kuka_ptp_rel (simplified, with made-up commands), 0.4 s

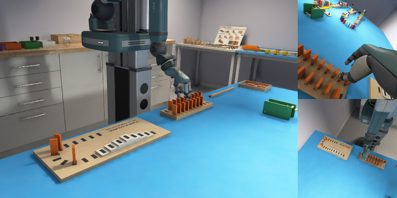R joints -98 49 129 -37 15, -30 447 93, -16 2 -99, 6 100 1, 17, tips 15 24 124, 15 69 126, 6 43 74. Torso joints 722. Base. Camera 845 1088 433, -68 -66 -31, -70 71 2

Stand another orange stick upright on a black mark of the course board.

PTP_REL {A1 0.06, A2 0.00, A3 0.01, A4 -0.01, A5 -0.03}
GRIP(16.9)
SET_base({forward -44.4, left -0.4, turn_left 0.98})
